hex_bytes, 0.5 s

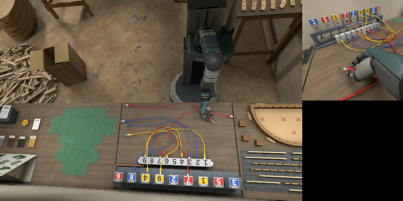R 240 1356 390, 54 64 -55, -76 7 -65, 1, tips 16 36 123, 17 59 124, 7 44 63. Base. Camera 1388, -13 92 37, 99 14 0

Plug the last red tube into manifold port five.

7FFBAC5406B08E0BEBFFF7FA76A83F7E98828358008007F3800800800
